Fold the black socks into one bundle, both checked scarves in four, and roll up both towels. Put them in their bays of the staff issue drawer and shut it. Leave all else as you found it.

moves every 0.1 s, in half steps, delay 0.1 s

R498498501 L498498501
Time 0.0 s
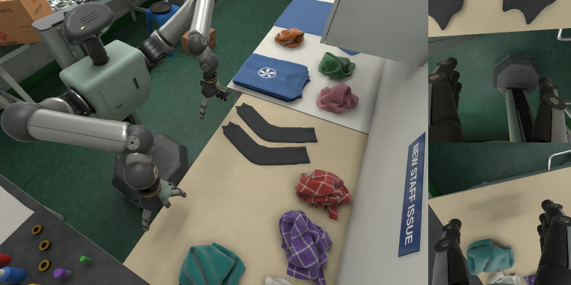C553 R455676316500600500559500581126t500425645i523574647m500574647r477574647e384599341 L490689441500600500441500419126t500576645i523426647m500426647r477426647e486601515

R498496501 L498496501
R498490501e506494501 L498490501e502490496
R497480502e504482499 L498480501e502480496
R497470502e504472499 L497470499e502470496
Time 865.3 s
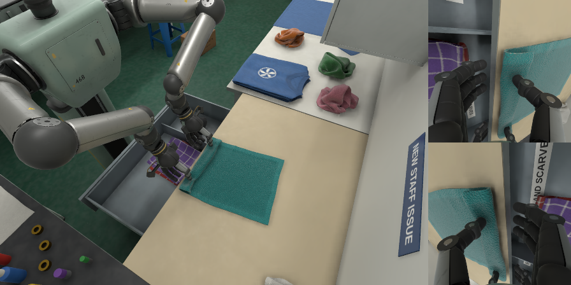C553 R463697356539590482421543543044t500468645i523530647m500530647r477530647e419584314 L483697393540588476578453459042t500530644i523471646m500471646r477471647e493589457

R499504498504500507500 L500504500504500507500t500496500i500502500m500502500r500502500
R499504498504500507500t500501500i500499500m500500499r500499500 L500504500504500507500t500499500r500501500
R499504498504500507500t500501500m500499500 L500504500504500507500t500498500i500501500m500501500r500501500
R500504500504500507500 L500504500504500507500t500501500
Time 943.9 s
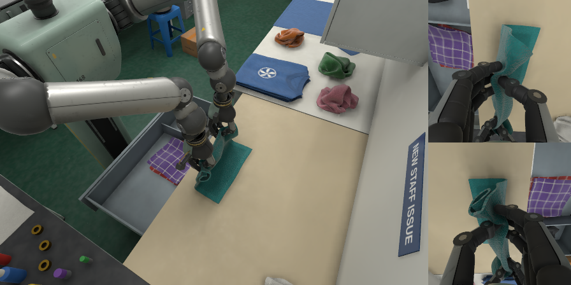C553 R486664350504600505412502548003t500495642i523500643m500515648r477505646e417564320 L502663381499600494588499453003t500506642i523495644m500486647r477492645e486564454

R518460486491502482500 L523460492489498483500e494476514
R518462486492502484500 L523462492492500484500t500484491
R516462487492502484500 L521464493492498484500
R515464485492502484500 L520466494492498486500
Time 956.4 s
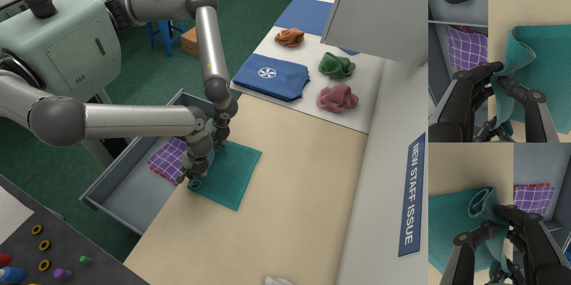C553 R475686353479597515414475545002t500495642i523500643m500515649r477505645e425579323 L492685384476597510585525453002t500505641i523496644m500485647r477493645e487579441

R488512504501500506500 L493512508505498504500
R490512503504500507500 L493512508506500506500
R489512501504500507500 L492512506504500507500
R489512501501500506500 L492512506503500505500
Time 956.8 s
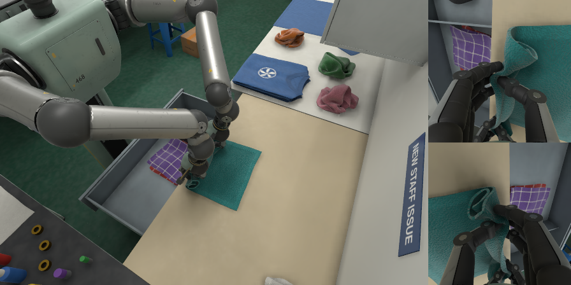C553 R474688354475595517415470544002t500495642i523500643m500515649r477505645e426582325 L490688385472595512584530454002t500505641i523496644m500485647r477493645e486581439

R488512504501500506500 L493510508505500504500
R490508503
L497502504
hold
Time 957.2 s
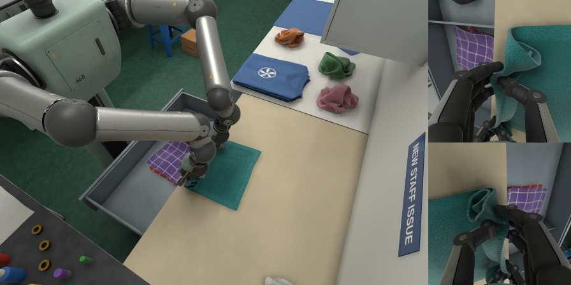C553 R472690355471594518417466543002t500495642i523500643m500515649r477505645e427584326 L489690386468594514582534455002t500505641i523496644m500485647r477493645e486583437

hold
R498500496t500516491 L502500504499500498500t500487493i500505498m500515494r500508497
R502500495498500496500t500511495i500500499m500483494r500494497 L505500502498500496500t500489495i500504499m500514495r500506498
R503500494495500491500t500501500i500507502m500490496r500501499 L505500502497500490500t500493497i500501500m500511496r500504498
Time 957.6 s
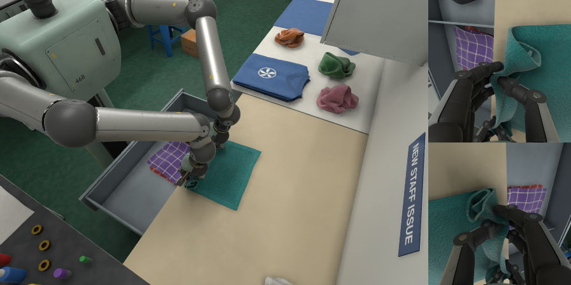C553 R472690355471594519417466543002t500495642i523500643m500515649r477505645e427584326 L489690385469594514582534455002t500505641i523496644m500485647r477492645e486583437

R502500495492502489500t500493503i500510503m500495498r500505501 L504500503495500487500t500502501i500496501m500506498r500499500
R503500496492502489500t500490503i500513504m500497498r500507501 L504498500493498488500t500508503i500492502m500502499r500496501
R503500496493500488500m500495498r500504501 L504498500493498488500t500509503m500503499r500496501
R504498498494500489500t500490502i500507501m500499498r500506500 L504500500494500489500t500510503i500492502m500500499r500494501e500492504
